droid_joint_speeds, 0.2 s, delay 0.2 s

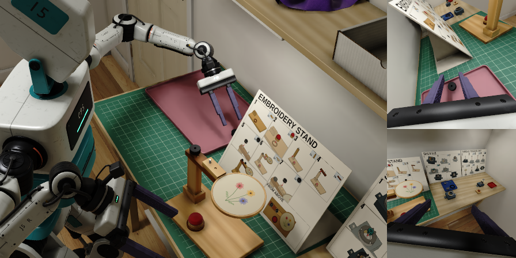R joints 79 91 -40 125 87 -78 -149, 461 -383 345, 76 7 -64, 9 -100 0, 128. L joints 64 77 -72 91 -58 49 -71, 546 338 89, 46 -58 -67, -87 -45 -20, 45. Torso joints 312. Base. Camera 621 -1086 1275, -11 75 -65, 99 14 0

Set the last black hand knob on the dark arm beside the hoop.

[0.00, -0.01, 0.00, 0.00, -0.01, -0.01, 0.00, 0.00, -0.11, -0.10, -0.02, -0.21, 0.16, -0.03, 0.08, 0.65, 0.000, 0.000, 0.000, 0.00]
